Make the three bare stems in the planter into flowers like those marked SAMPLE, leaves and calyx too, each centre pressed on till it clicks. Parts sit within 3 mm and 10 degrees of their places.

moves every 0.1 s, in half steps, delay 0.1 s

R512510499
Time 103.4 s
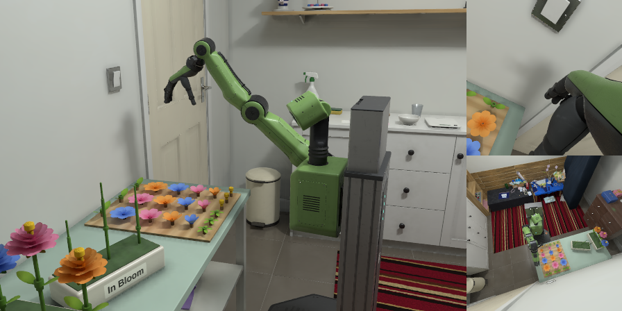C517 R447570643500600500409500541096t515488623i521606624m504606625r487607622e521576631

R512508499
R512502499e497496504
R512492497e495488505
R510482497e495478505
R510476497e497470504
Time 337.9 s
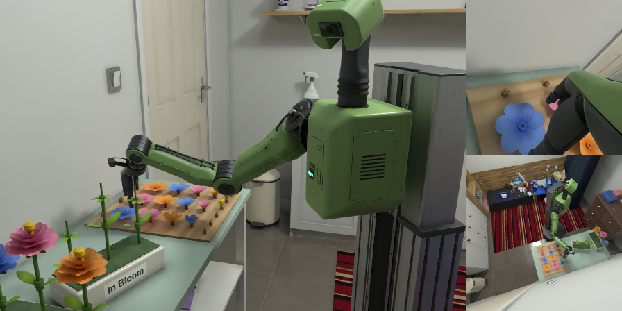C517 R410638572493600497461500592065t515491624i515599626m506544574r490540566e498614555

R522498517
hold
hold
R518506512500496500500t500498500i500505499
R513514510500494500500
R509522509498492500500
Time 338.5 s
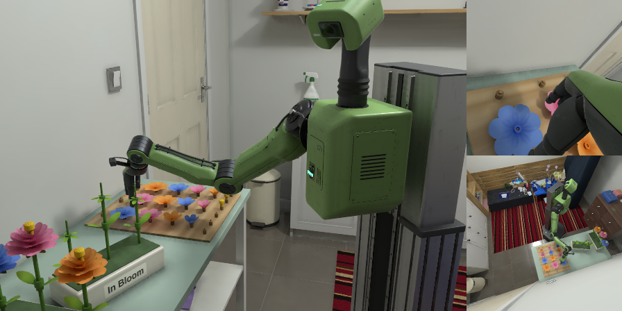C517 R410639573492600498461499592068t515490624i515602625m506544574r490540566e498614556

R505526507498490500500
R507528507498490500500
R509528509498492500500
R513526510
R518524512500496502500
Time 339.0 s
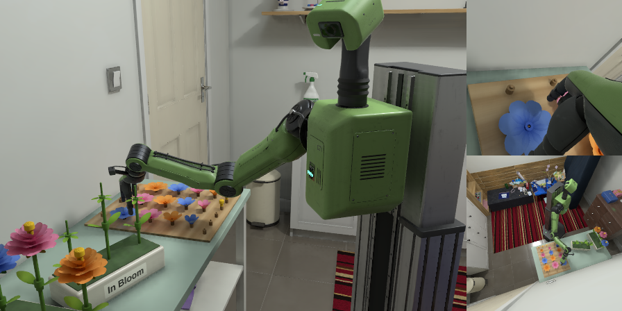C517 R407647573493600497455500589069t515489624i515604624m506544574r490540566e498616554

R520520512500496502500
R520516512
R518508512
hold
hold
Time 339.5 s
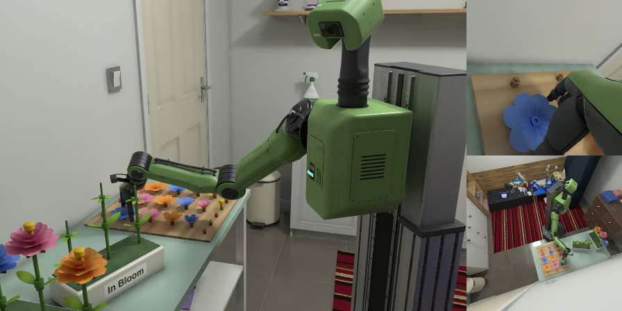C517 R408652573493600497454499589069t515489624i515604624m506544574r490540566e500617553

Rt500507501i500492501
Rt500514501i500491501
Ri500492501
Rt500504500i500494500
Ri500498500
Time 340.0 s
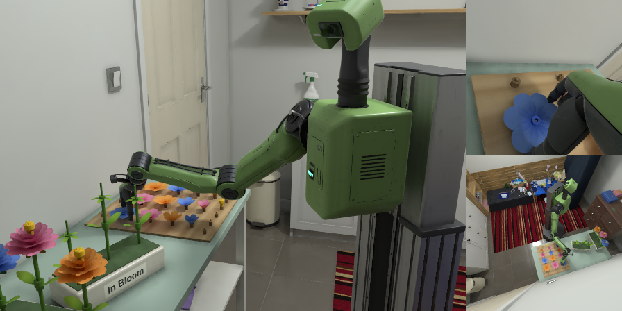C517 R407652573492600497454499589052t515502625i515594625m506544574r490540566e500617553

Rt500503500i500495500m500500498r500500499
Ri500497501m500500497r500500497
R518488512t500505500i500496500m500500497
R520482512t500504500i500495500m500500497r500500497
R518474512500502500500m500500497r500501498
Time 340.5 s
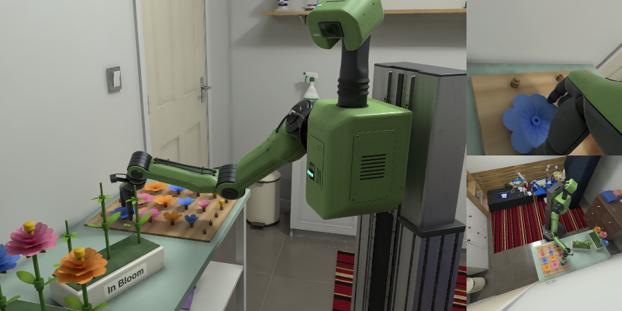C517 R407650573492600497454499589051t515502624i515591625m506544571r490540563e499617554

R518470512r500501498
R517456508498502500500i500497501
R514446502498498500500t500503501i500498501
R502446482498488500500m500500501r500500501
R491458461500474500500t500504500i500496500
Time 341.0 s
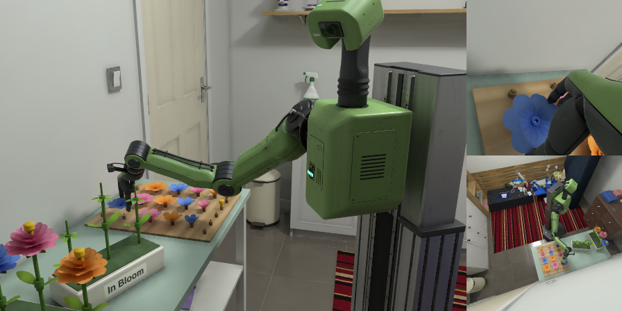C517 R406640570493600496452500588051t515502625i515592626m506544569r490541561e496614553

R483470442500466500500i500495500
R480476434500464500500m500500499r500500499
R479474428498462502500
R480470424498462502500
R482468418498462500500i500497501
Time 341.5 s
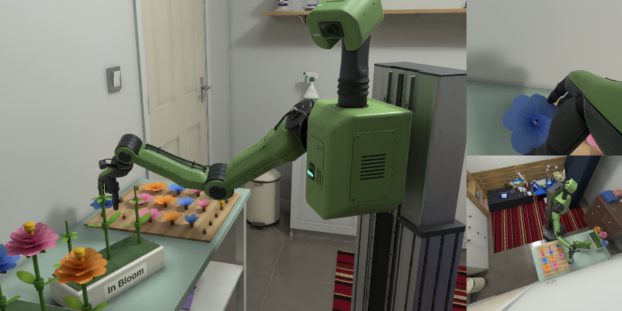C517 R397633550494600495428499569050t515502624i515591625m506544569r490541561e490613543

R483464413498462500500t500503501i500498501m500500501r500500501
R487460411498464500500i500498500
R491456408498464502500t500504500i501496500
R495454408498464502500
R497454408498466500500m500500499r500500499
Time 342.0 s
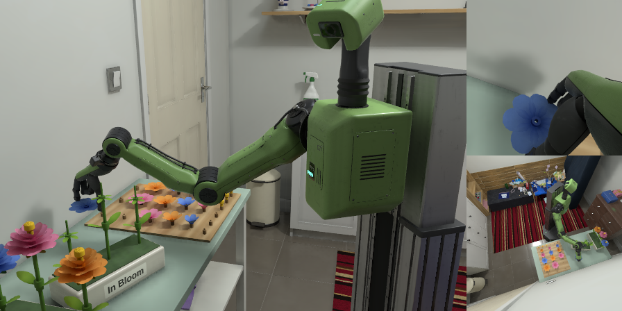C517 R392624527495600493411499545050t515502624i515591625m506544569r490541562e484611531

R501450409498466500500
R505448409500468500500
R509446408500468500500t500503501i499498501
R513444408498470500500t500502500i499498500m500500501r500500501
R517442409498470500500
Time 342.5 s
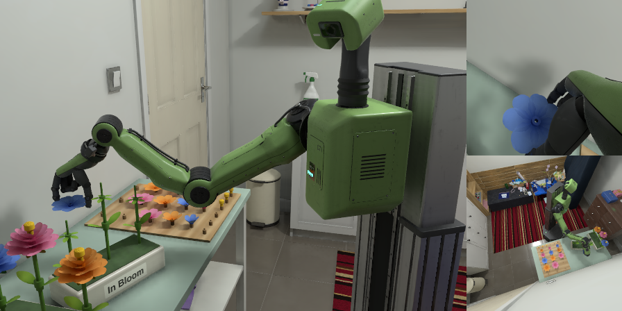C517 R392609499498600492401499516051t515502624i515592626m506544569r490541561e478604513

R521442411500470500500t500503500i500496500
R525442412500472500500t500504501i501496501
R528444418500474500500
R527450428500478500500t500503500i500497500
R525460442500482500500t500504500i500496500
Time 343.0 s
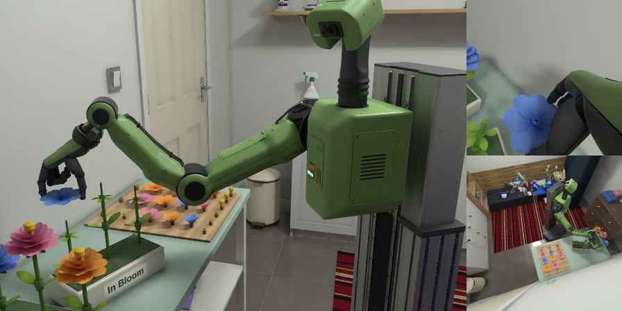C517 R397596479499600492400499493051t515502624i515592626m506544570r490541562e476598502

R521472457500488500500m500500499
R516480470500492500500r500500499
R510490485500496500500
hold
hold
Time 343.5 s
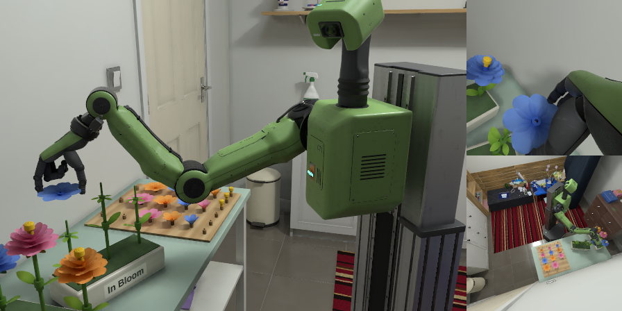C517 R400590471500600492401499485050t515502624i515591625m506544569r490541561e476594495

hold
hold
R504500498500500500500
R505502495
R505502495
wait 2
R504500500500500500500
B500500495
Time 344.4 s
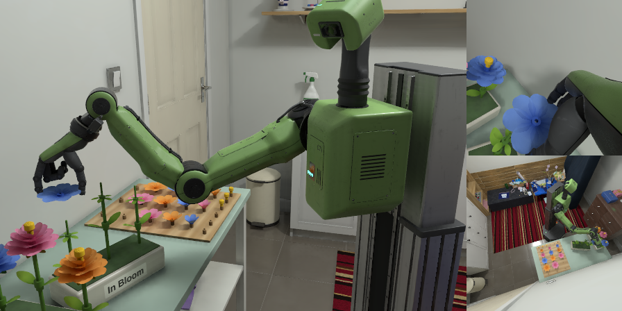C517 R400590470501600492401499485050t515502624i515591625m506544569r490541561e476594495

B500500484
B500500475
R504500503 B500500477
R504500500
hold
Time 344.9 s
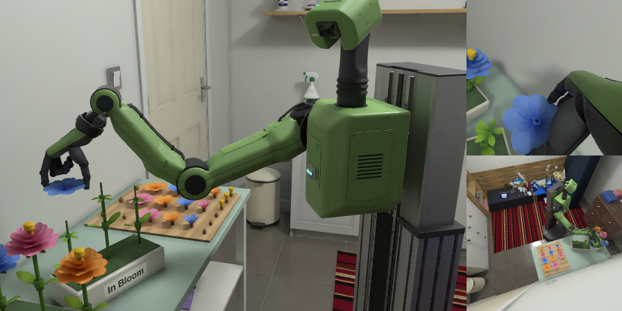C517 R400590480500600492401499490050t515502624i515591625m506544569r490541561e477593500

hold
Rt501505501
hold
hold
hold
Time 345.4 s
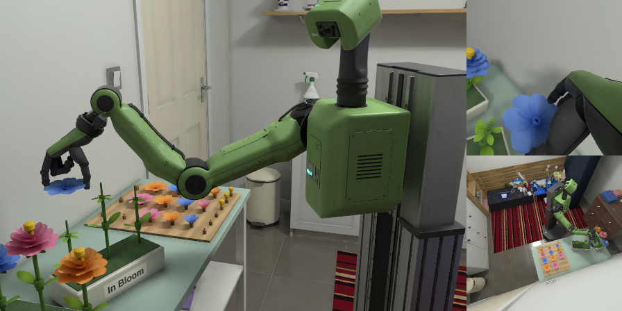C517 R400590480500600492401499490050t515502625i515591625m506544569r490541561e477593500

R507504491500498500500 B500500500
R510508483498496502500
R514512468496496502500
R515514458496494500500
R520516447496492499500
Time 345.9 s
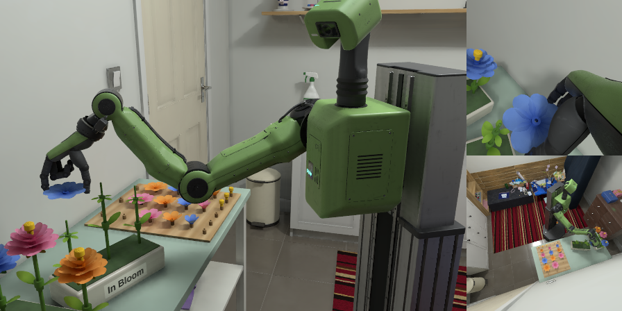C517 R401592475500599490401498487050t516503625i515591625m506544569r490541561e478596497

R521522445496490500500
R520530453496490500500
R516536470
R510532485500496500500
R507524493
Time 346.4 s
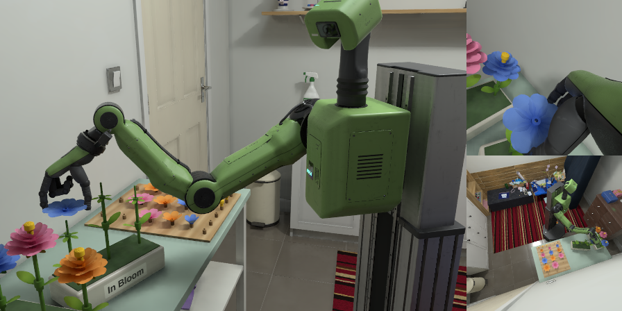C517 R404599466501599487402498481050t516503625i515591625m506544569r490541561e482600493

R505512495
hold
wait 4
R507500495
hold
hold
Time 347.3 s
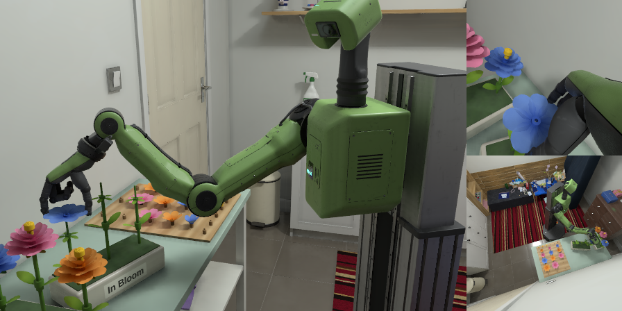C517 R405601465501599487402498480050t516503625i515591625m506544569r490541561e483602493

R506500497
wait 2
R504500498500502500500
R500502500
R500506500500502500500t499504500
R502510498
R504510498
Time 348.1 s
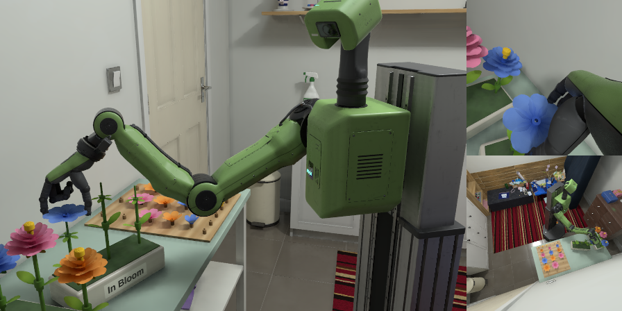C517 R404602466501599487402499481050t515502625i515591625m506544569r490541561e483602493

R504508498
R504508498
R504508498
R506506497
hold
